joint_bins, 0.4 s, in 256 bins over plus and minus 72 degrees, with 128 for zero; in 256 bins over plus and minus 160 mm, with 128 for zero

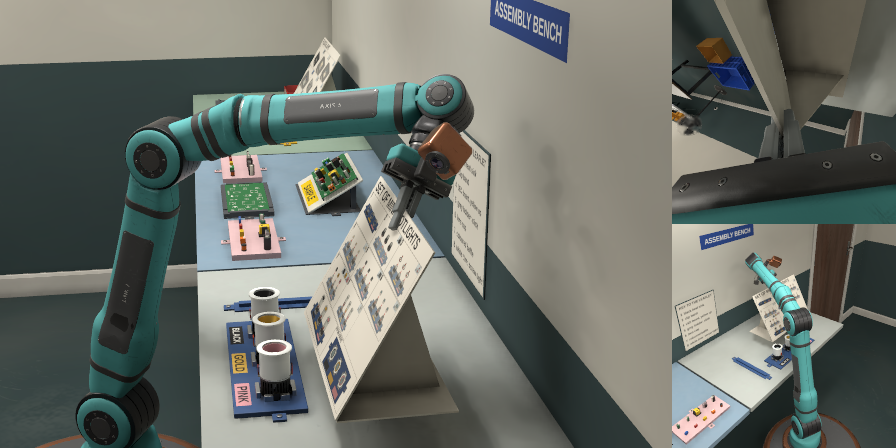R joints 30 10 72 -39 108 48, 549 -436 313, -48 -41 -78, 87 -7 -49, 3. Base. Camera 118 -1952 858, 20 92 -33, 98 -21 -1

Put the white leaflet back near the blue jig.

124 125 141 130 123 137 0 128 128 128
